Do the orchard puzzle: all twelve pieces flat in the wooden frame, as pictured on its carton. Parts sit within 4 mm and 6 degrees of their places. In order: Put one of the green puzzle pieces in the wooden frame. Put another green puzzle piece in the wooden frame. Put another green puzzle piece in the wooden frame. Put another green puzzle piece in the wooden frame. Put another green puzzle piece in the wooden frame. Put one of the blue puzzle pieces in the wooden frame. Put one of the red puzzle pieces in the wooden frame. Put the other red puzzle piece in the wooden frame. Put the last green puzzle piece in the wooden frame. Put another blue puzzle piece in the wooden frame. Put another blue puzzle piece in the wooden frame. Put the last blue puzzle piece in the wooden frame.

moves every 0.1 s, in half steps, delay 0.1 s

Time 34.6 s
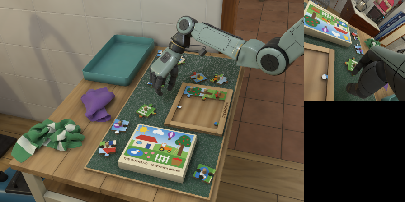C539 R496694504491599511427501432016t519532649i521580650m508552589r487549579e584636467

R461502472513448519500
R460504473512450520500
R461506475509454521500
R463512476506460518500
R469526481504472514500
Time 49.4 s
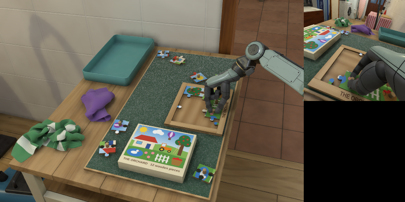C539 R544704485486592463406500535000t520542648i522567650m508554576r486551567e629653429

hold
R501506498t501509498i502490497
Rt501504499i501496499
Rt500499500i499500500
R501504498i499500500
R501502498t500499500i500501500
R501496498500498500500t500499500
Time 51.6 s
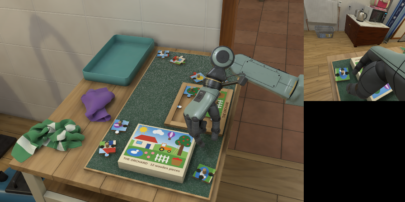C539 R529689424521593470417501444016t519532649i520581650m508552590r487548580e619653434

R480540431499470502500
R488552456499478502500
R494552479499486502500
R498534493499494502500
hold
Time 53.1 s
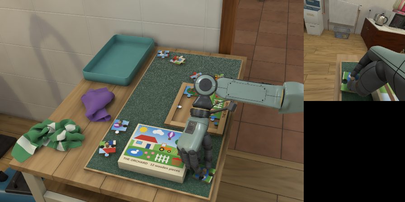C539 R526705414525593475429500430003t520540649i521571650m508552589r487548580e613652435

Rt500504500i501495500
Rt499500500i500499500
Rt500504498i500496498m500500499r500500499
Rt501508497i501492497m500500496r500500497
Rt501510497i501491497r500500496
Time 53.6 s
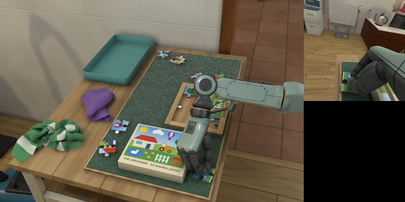C539 R525705414525593475429500430000t520542648i522569650m508552588r487548578e613652435

Rm500500496r500500496
R500494500m500500496r500500496
R499474502500506500500m500500496r500500497
R495456503500514500500m500500496r500501497
R487448512500528500500m500500496r500501497
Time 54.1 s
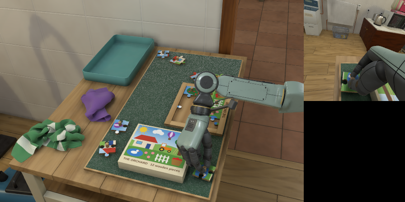C539 R525699414524593473425500433000t519542648i522568650m508553581r487548572e614652434

R478450523500544500500
R473458535500554500500m500500497r500501497
R471466543500556500500
R473478550500558500500m500501498r500501498
R474488552502560501500
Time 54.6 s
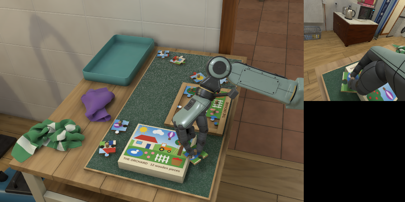C539 R517688424508593465403500477000t519542648i522568650m508553577r487550568e622653433

R479496553502560501500m500501499r500502499
R481498553502558501500
R484502552502558501500
R487502552502560501500
R496502551503560500500
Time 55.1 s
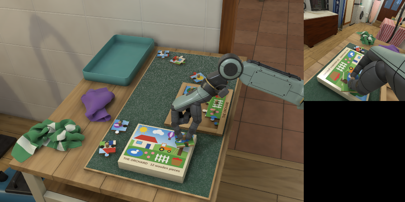C539 R511688439487593466406500534000t519542648i522568650m508554576r487552567e630653431

R503502549503558500500
R513502550503560500500
R521502547501560498500
R529502543501560498500
R534502540503560500500
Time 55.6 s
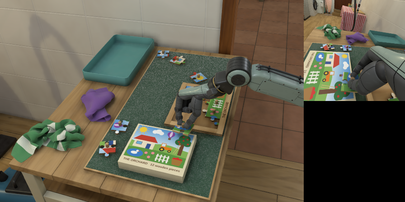C539 R514687453471593478439500579000t519542648i522568650m508554576r487552567e636653430

R540502534503558500500
R544504532501558498500
R547504532501560498500
R548502530501560498500
R548506527501560498500
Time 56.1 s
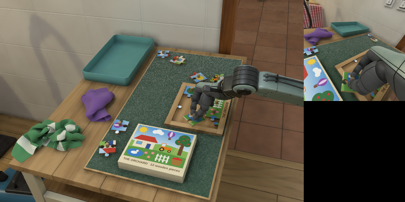C539 R526688463463593497491500600000t519542648i522568650m508554576r487552567e638652431

R549510526501560496500
R546516523501560496500
R540524521500558497500
R535532514500552497500
R529538509501546496500
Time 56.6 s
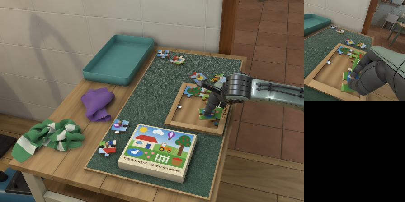C539 R538693470467593517545500590000t519542648i522568650m508554576r487552567e632653432

R516542503501534496500
R507540498500522497500
R501526498
hold
R503500500
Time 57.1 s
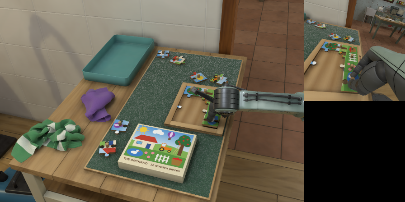C539 R540701470472593523560499580000t519542648i522568650m508554576r487552567e627653432

R503498500500500500500
R500500500
hold
R497500500
R497504500
R498510499t502509498
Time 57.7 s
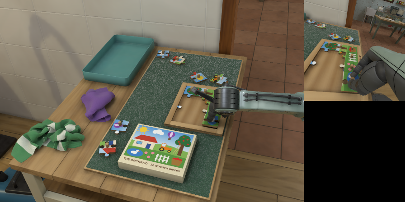C539 R540701470472593523560499580000t519542648i522568650m508554576r487552567e627653432

R501512498
R501510498501500498500
R503508500
hold
hold
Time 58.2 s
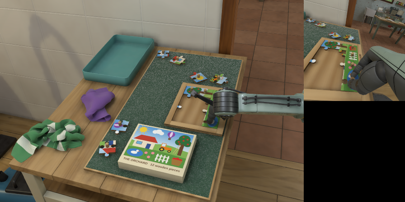C539 R540703470472593523560498580000t520543648i522569650m508554576r487552567e627653432

R500500500
hold
Rt501504499i501495499
R500502500t500499500i500499500
Ri500501500
R500500500
R500498500t500499500i500501500
Ri500501500
R500484503t500495500i499505500m500500501r500500501
R499460504t500492500i499509500m500501504r500498505
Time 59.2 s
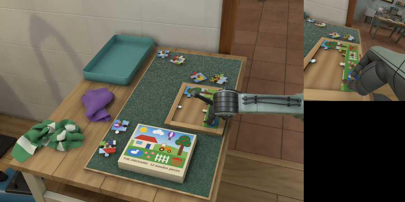C539 R540703470473593523560498580004t520540649i522571650m508554576r487552567e627653432

R495450525499498502500t500492500i499509500m500499508r500499506
R489458556499496502500m500499505r500499506
R483474585502496501500t500498500m500499507r500499506
R480488601502496501500m500498505r500498505
R479498605503494503500m500499504r500498504
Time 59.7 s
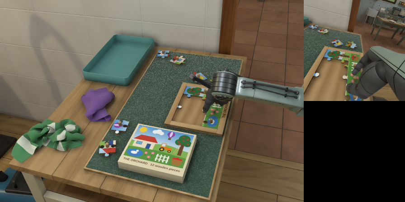C539 R537693485471593522558499582016t519532649i520581650m508553586r487550577e623653432

R479500605503494503500m500500503r500499502
R480498607503494503500
R480500607503496503500
R480502607503496503500
R479500605503494503500
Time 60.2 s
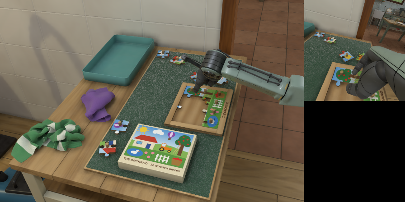C539 R532693514468593521553500585016t519531649i520581650m508552590r487548579e613652439

R479500605503494503500
R479500605502496501500
R479498605502496501500
R479498605503494503500
R480500607503494503500
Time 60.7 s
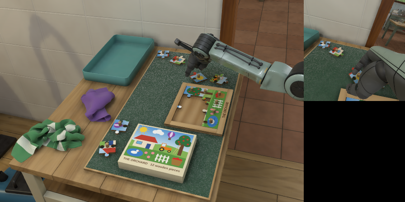C539 R526693543466592519549500587016t519531649i520581650m508552590r487548579e601647453

R480500607502494504500
R480500607
R479500605502496501500
R479504598502494501500
R483510588502496501500
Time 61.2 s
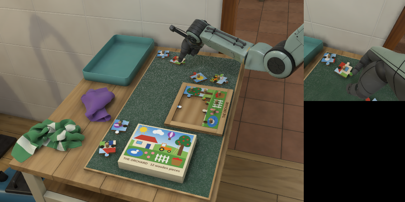C539 R520693573463591518544500590016t519531649i520581650m508552590r487548579e589636473

R487522571502496501500
R491536545
R496538520
R498522506502500501500
hold
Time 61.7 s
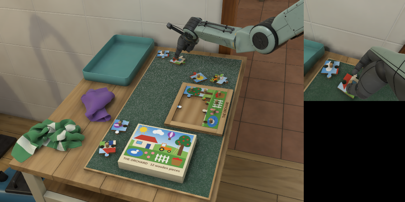C539 R517700586462591517541500591016t519531649i520581650m508552590r487548579e583627484

hold
hold
R498508499t500503500i500496500
R497516497t500505500i500494500
R496518499t500505500i500494500
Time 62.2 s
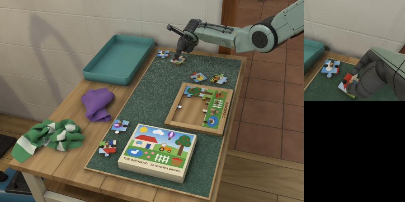C539 R517702586462591517541500591014t520533649i521579650m508552590r487548579e583626484

R498516499t500504500i501494500
Rt500504500i501494500
Rt500504500i501494500
R500500500t500504500i501494500
Rt500504500i501494500
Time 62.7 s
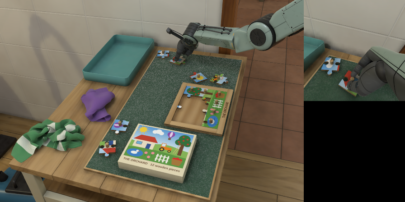C539 R517704586462591518541500591002t520540649i522569651m508552590r487548579e582625485

Rt500501500i500497499
Rt500505498i500494497m500500499r500500499
Rt501509497i501491496m500499496r500500497
Rt501511497i502490497r500500496
R500496500m500500496r500500496
